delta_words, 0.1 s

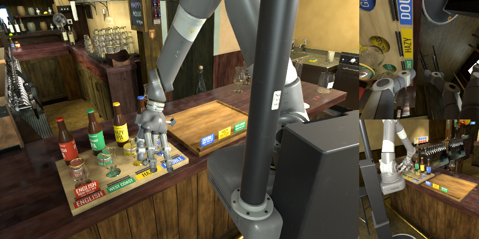R -147 495 678, -27 91 -32, 57 -12 -81, 16, tips 0 -21 176, 30 125 157, 0 19 178, -30 125 157. Base. Camera 622, -2 46 89, 100 4 0

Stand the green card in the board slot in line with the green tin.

R right 43 down 1 away 34 tipaway 0 open 1t500500500i500500500m500500500r500500500 B500500500
